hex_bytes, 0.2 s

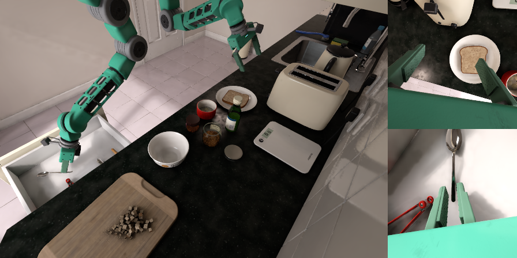R -539 766 454, -37 86 -36, -39 20 90, 18. L 256 432 811, 50 87 -6, -66 33 -67, 104. Base. Camera 784, 2 73 68, 100 -2 0

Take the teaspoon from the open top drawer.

8068018086DB85A71FD3A80080080080080080000B800800800
